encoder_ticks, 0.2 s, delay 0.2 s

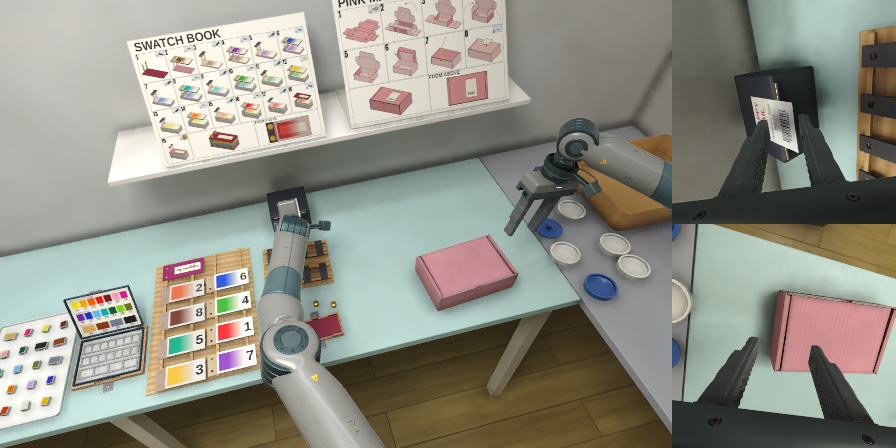R joints 89 44 -73 87 -83 98 -134, 666 -270 952, 1 21 -98, 4 98 21, 60. L joints 88 20 -103 40 -102 30 -63, 1013 246 865, 78 -10 -62, -61 7 -79, 34. Torso joints 591. Base. Camera 157 335 1763, 64 -17 -75, -33 -94 -7
3063,2553,1223,3039,1104,3163,527,60,3048,2273,878,2508,890,2388,1326,34,591,0,0,2048

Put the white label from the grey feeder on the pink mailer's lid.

3063,2553,1223,3038,1104,3163,526,60,3050,2268,878,2498,894,2389,1320,34,591,0,0,2048
